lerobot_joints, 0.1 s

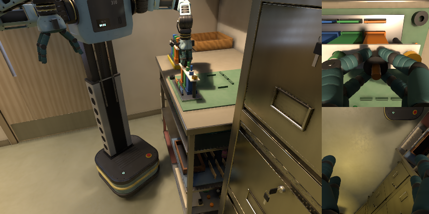R joints 101 94 -77 136 -73 107 134, 303 -329 1209, 0 0 -100, 0 100 0, 112, tips 19 -66 131, 19 66 131, -19 66 131, -19 -66 131. L joints 77 81 -95 127 -103 77 -168, 359 305 1014, 0 0 -100, -81 58 0, 8, tips 20 12 129, 19 -13 129, -19 -12 129, -19 13 129. Torso joints 839. Base. Camera 1089 -548 1402, -64 56 -52, 68 73 -6
{"right_j1.pos": 100.7, "right_j2.pos": 94.4, "right_j3.pos": -77.1, "right_j4.pos": 136.4, "right_j5.pos": -73.0, "right_j6.pos": 106.7, "right_j7.pos": 134.4, "right_grip.pos": 100, "right_thumb_x.pos": 18.6, "right_thumb_y.pos": -65.8, "right_thumb_z.pos": 131.2, "right_index_x.pos": 18.6, "right_index_y.pos": 65.7, "right_index_z.pos": 131.2, "right_middle_x.pos": -18.6, "right_middle_y.pos": 65.7, "right_middle_z.pos": 131.2, "right_ring_x.pos": -18.6, "right_ring_y.pos": -65.7, "right_ring_z.pos": 131.2, "left_j1.pos": 77.3, "left_j2.pos": 81.2, "left_j3.pos": -95.4, "left_j4.pos": 127.4, "left_j5.pos": -102.9, "left_j6.pos": 77.1, "left_j7.pos": -167.9, "left_grip.pos": 7, "left_thumb_x.pos": 19.7, "left_thumb_y.pos": 11.6, "left_thumb_z.pos": 129.0, "left_index_x.pos": 18.6, "left_index_y.pos": -12.5, "left_index_z.pos": 129.4, "left_middle_x.pos": -18.6, "left_middle_y.pos": -12.1, "left_middle_z.pos": 129.2, "left_ring_x.pos": -18.6, "left_ring_y.pos": 13.2, "left_ring_z.pos": 129.5, "t1.pos": 839.4, "forward.pos": 0.0, "left.pos": 0.0, "turn_left.pos": 0.0}

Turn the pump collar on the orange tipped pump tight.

{"right_j1.pos": 100.8, "right_j2.pos": 94.6, "right_j3.pos": -77.1, "right_j4.pos": 136.6, "right_j5.pos": -73.0, "right_j6.pos": 106.7, "right_j7.pos": 134.4, "right_grip.pos": 100, "right_thumb_x.pos": 18.6, "right_thumb_y.pos": -65.8, "right_thumb_z.pos": 131.2, "right_index_x.pos": 18.6, "right_index_y.pos": 65.7, "right_index_z.pos": 131.2, "right_middle_x.pos": -18.6, "right_middle_y.pos": 65.7, "right_middle_z.pos": 131.2, "right_ring_x.pos": -18.6, "right_ring_y.pos": -65.7, "right_ring_z.pos": 131.2, "left_j1.pos": 77.5, "left_j2.pos": 81.5, "left_j3.pos": -95.2, "left_j4.pos": 127.7, "left_j5.pos": -102.7, "left_j6.pos": 77.4, "left_j7.pos": -167.9, "left_grip.pos": 0, "left_thumb_x.pos": 18.7, "left_thumb_y.pos": 9.6, "left_thumb_z.pos": 127.5, "left_index_x.pos": 18.6, "left_index_y.pos": -4.5, "left_index_z.pos": 125.4, "left_middle_x.pos": -18.6, "left_middle_y.pos": -5.1, "left_middle_z.pos": 125.2, "left_ring_x.pos": -18.6, "left_ring_y.pos": 5.2, "left_ring_z.pos": 125.5, "t1.pos": 839.6, "forward.pos": 0.1, "left.pos": -0.1, "turn_left.pos": 0.0}
